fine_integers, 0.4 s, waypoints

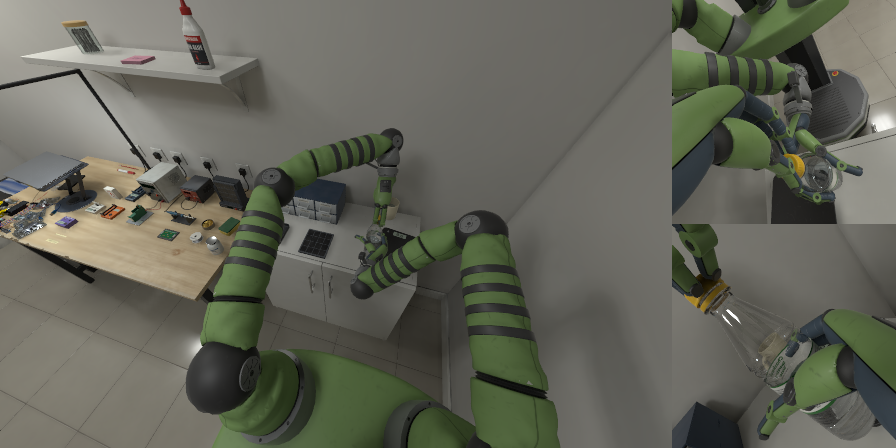R 639 66 129, 82 52 -24, 54 -84 3, 48, tips 15 1 147, 23 64 142, 6 64 142. L 625 40 267, 10 0 -100, 97 21 9, 25, tips 14 -23 147, 24 -62 144, 6 -65 144. Camera 50 23 842, 64 19 -74, 28 -96 0
63894,6582,12934,-21482,-6643,-16943,4800,1520,106,14695,2270,6425,14175,578,6387,14202,62522,3968,26725,19217,23906,963,2487,1416,-2330,14659,2394,-6180,14400,553,-6453,14400

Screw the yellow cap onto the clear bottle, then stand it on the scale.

63902,6594,12944,-21515,-6580,-16929,3315,1563,757,14747,2212,5640,14020,547,6341,14136,62524,4023,26709,19412,23792,948,3121,1424,-2002,14728,2370,-6552,14433,531,-6845,14421
